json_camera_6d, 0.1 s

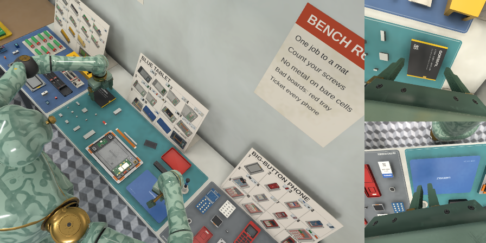R -73 323 1213, -15 53 84, -82 -54 19, 13. L -409 -147 1500, -16 53 83, 68 -55 48, 102. Base. Camera 1282, 15 -53 -84
{"right": {"position": [-0.073, 0.323, 1.213], "rotation": [-0.549, 0.657, -0.516, -0.822, -0.538, 0.188], "gripper": 0.013}, "left": {"position": [-0.409, -0.147, 1.500], "rotation": [-0.713, -0.644, 0.275, 0.683, -0.551, 0.479], "gripper": 0.102}, "base": [0.000, 0.000, 0.000]}

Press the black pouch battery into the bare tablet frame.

{"right": {"position": [-0.073, 0.323, 1.213], "rotation": [-0.549, 0.658, -0.516, -0.822, -0.538, 0.188], "gripper": 0.013}, "left": {"position": [-0.408, -0.146, 1.499], "rotation": [-0.712, -0.646, 0.275, 0.685, -0.551, 0.478], "gripper": 0.102}, "base": [0.000, 0.000, 0.000]}
